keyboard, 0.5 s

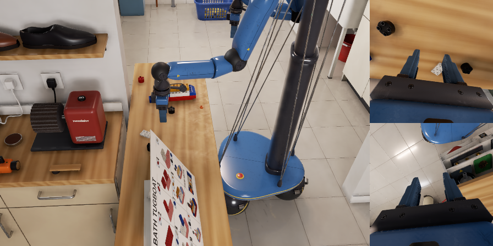R 265 877 1722, 0 100 0, -22 0 -97, 50. L -95 956 1123, 0 100 1, 0 1 -100, 50. Base. Camera 1034, 0 67 75, 100 0 0

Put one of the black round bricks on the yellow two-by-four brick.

L> a41 f21 s104 e3
